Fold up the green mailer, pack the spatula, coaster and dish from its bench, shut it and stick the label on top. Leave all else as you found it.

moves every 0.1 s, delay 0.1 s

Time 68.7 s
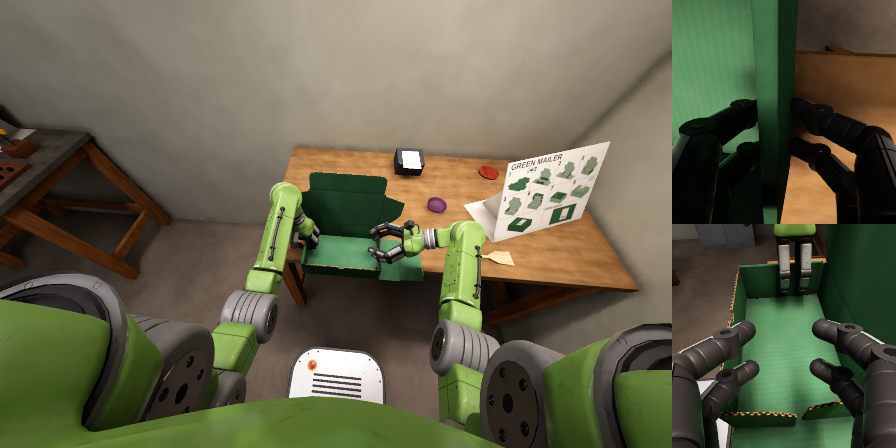C556 R530659337411544515516500599043t518471647i518530647m482530647r482470647e555619258 L471681351515599499401515508005t519511644i518489645m482489645r482511644e452626276

R529502490500503499500
hold
hold
R499500499 Li500508497
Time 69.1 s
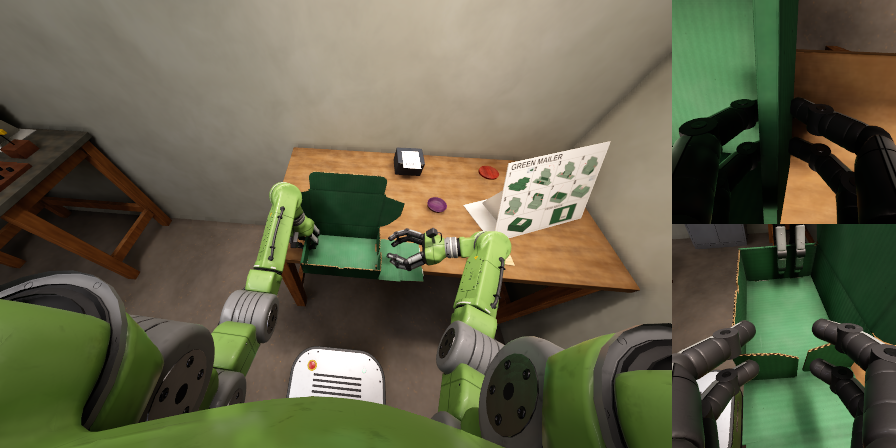C556 R542660333412544519520500598043t518471647i518530647m482530647r482470647e558618257 L470681351515599498401515508005t519511644i518489644m482489645r482511644e452626276

hold
hold
R500499498 L500499498t500494497m500508497r500490495
R500499497 L499498496
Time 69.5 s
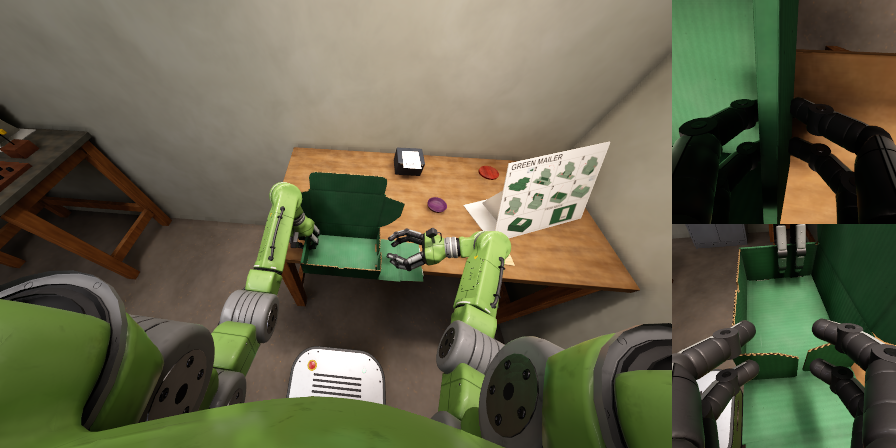C556 R542660333412544518520500598043t518471647i518530647m482530647r482470647e558618257 L471681351515599498401515508005t519511644i518489645m482489645r482511644e452626276

R500499497
hold
hold
R501500498i500499500e501495501 Lt500495498m500507497e500495500
